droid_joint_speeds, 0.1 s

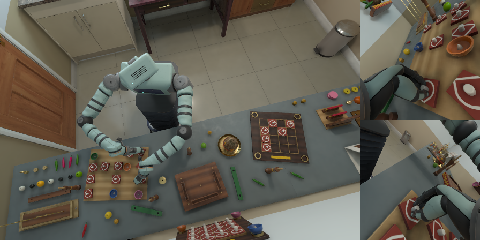R joints 85 51 -62 96 125 -74 -22, 531 -47 32, 0 0 -100, -14 99 0, 7, tips 13 28 105, 20 49 106, 6 48 106. L joints 103 32 -80 62 95 -55 34, 706 -8 32, 0 0 -100, -80 60 0, 8, tips 13 -29 105, 20 -51 105, 5 -48 106. Torso joints 110. Base. Camera 702 321 1182, -34 -9 -94, -9 99 -7

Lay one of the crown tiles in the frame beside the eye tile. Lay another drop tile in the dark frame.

[0.09, 0.05, 0.02, 0.04, 0.09, -0.07, 0.08, 1.00, 0.005, 0.018, -0.006, 0.000, 0.000, 0.000, 0.000, 0.000, 0.000, 0.06, 0.04, 0.04, 0.03, 0.07, -0.09, 0.01, 1.00, 0.000, 0.000, 0.000, -0.004, -0.011, 0.001, 0.000, -0.017, -0.002, 0.000, 0.000, 0.000, 0.00]
